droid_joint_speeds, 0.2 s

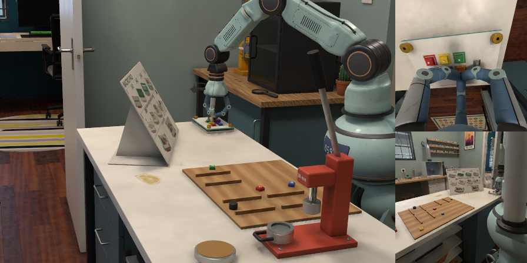R joints 58 53 79 9 46 61, 292 -513 38, 0 1 -100, -58 -82 0, 3, tips 0 -10 132, 8 5 132, -8 5 132. Torso joints 285. Base. Camera 1094 1587 590, -32 -91 -26, -95 32 2

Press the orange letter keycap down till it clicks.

[0.00, 0.04, -0.02, 0.00, -0.02, 0.00, 0.97, 0.000, 0.000, 0.000, 0.001, 0.006, 0.005, 0.000, 0.000, 0.000, 0.000, 0.000, 0.000, 0.00]
